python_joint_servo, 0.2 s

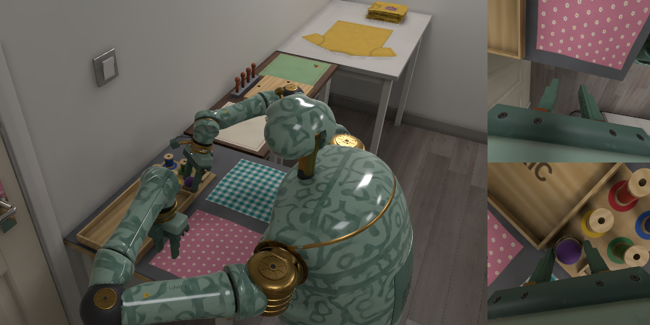R joints 113 46 -98 103 -110 78 -23, 590 -166 36, 17 27 -95, 84 -54 0, 50. L joints 116 48 -78 127 150 -127 36, 433 181 132, -1 1 -100, -100 1 1, 36. Torso joints 149. Base. Camera -88 808 1004, 36 -71 -60, -89 -45 1
right.servo_j([1.971, 0.801, -1.702, 1.796, -1.921, 1.368, -0.397])
right.gripper.move(0.050)
left.servo_j([2.018, 0.833, -1.354, 2.218, 2.614, -2.214, 0.629])
left.gripper.move(0.036)
torso.move(0.149)
base.move(0.000, 0.000, 0.000)

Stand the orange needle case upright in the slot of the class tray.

right.servo_j([1.989, 0.802, -1.696, 1.800, -1.913, 1.387, -0.401])
